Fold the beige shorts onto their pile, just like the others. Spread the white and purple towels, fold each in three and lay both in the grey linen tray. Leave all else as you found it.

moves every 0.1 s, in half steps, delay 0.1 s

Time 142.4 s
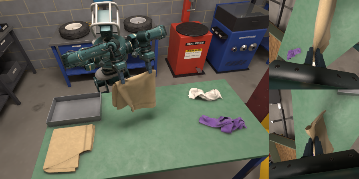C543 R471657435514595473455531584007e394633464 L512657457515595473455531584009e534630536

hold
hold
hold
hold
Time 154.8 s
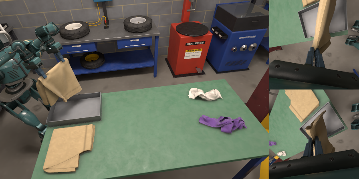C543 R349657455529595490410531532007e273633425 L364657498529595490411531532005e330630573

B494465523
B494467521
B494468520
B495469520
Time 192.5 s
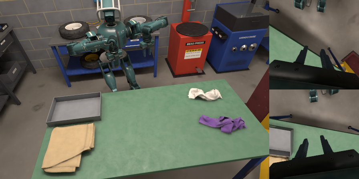C543 R453690522500600500586500550038e378649527 L516690558500600500586500550040e552646621

B518541486
B518540487
B518540487
B518540486
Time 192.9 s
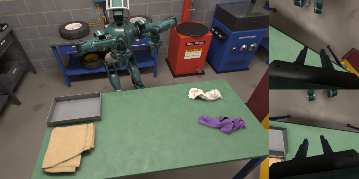C543 R468690523500600500588500547038e393649531 L532690557500600500588500547040e571646618

B518540486
B518540486
B518540487
B518539487
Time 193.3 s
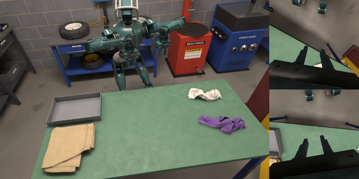C543 R482690523500600500590500543038e407649535 L548690554500600500590500543040e589646614

B517538487
B517538487
B517538487
B517537487
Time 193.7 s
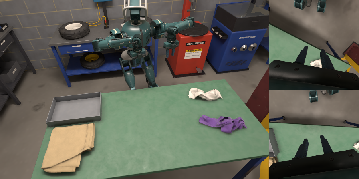C543 R494690523500600500592500540038e422649538 L561690552500600500592500540040e607646610

B516537487
B516536488
B516536488
B516535488
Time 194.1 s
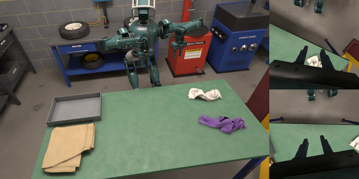C543 R509690523500600500593500536038e436649540 L577690548500600500593500536040e623646605

B515534488
B515533488
B514533489
B514532489
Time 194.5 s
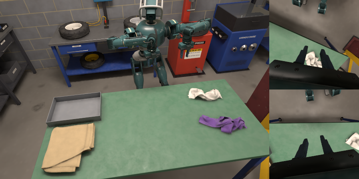C543 R521690522500600500595500532038e448649541 L590690545500600500595500532040e638646599

B514531489
B514530490
B513530490
B513529490
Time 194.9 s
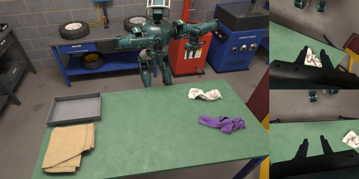C543 R532690520500600500596500529038e460649542 L601690541500600500596500529040e652646594

B512528491
B512526491
B511525491
B511524492
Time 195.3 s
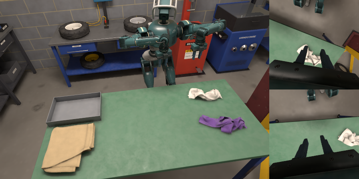C543 R542690519500600500596500526038e471649543 L612690538500600500596500527040e664646589

B510524492
B510523492
B510522493
B509520493
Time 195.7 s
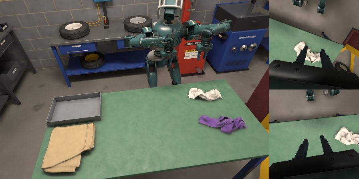C543 R550690517500600500597500524038e480649543 L620690535500600500597500524040e674646585

B508519493
B508518494
B507517495
B507516495
